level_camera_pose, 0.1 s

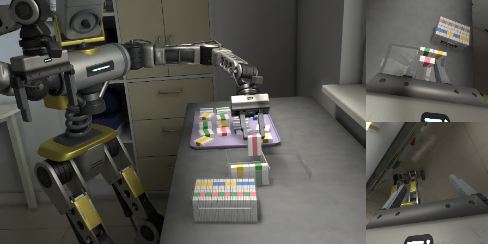R -312 210 770, 0 100 0, -57 0 -82, 110. L 170 393 971, -2 71 -71, -100 0 2, 37. Base. Camera 518, -3 33 94, 100 8 0
R422552443500600500443500418110 L543598493498571429400500502037 B500500500

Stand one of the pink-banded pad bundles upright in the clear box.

L543603487499571430400501502036
